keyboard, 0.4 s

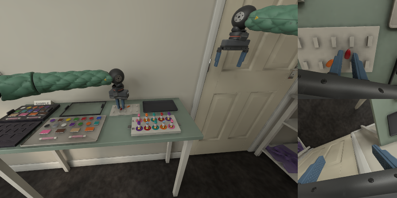R 430 136 622, 0 100 0, -100 0 7, 110. L -184 408 612, 0 100 0, -99 0 15, 21. Camera 432, 0 49 87, 100 0 0

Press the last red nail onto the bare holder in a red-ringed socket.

L> f5
